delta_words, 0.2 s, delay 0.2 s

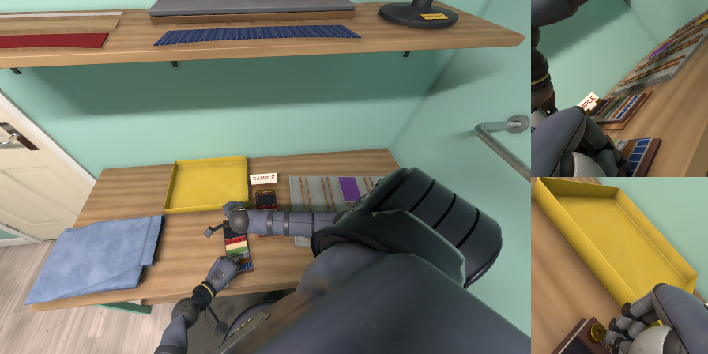R -135 751 366, -2 100 3, -43 -4 90, 0, tips 16 53 118, 24 53 124, 5 43 118, -10 43 56, -22 41 51. L -98 780 193, 28 87 41, -49 50 -71, 0, tips 21 -44 80, 17 -49 125, 6 -44 74, -10 -40 66, -22 -38 60. Base. Head -42 52. Camera 796, 0 79 62, 100 0 0

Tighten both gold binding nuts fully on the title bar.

R left 1 tipaway 0 open 27t499474506i500516501m501525507r500497510l500499505 L left 1 down 3 near 1 tipaway 0t500500500i499497500m500500500r500501501l500500500 B500500500
